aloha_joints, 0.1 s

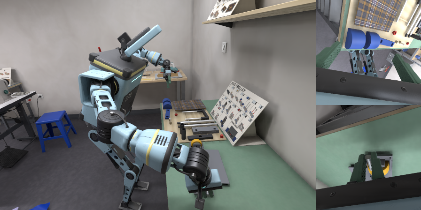R joints 105 58 -95 54 112 -65 -110, 602 -511 847, 22 27 -94, -95 -14 -26, 12. L joints 70 122 -70 117 -37 58 -4, 275 481 958, 20 -55 -81, 29 -76 58, 110. Torso joints 418. Base. Camera 561 -952 1403, -25 88 -40, 97 25 -7
[1.218, 2.125, -1.226, 2.046, -0.643, 1.011, -0.071, 1.00, 1.841, 1.004, -1.654, 0.939, 1.952, -1.140, -1.927, 0.11, 0.418, 0.000, 0.000, 0.000]

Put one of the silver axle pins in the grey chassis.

[1.219, 2.127, -1.225, 2.047, -0.642, 1.012, -0.071, 1.00, 1.841, 1.007, -1.709, 0.940, 1.992, -1.095, -1.939, 0.00, 0.417, 0.000, 0.000, 0.000]
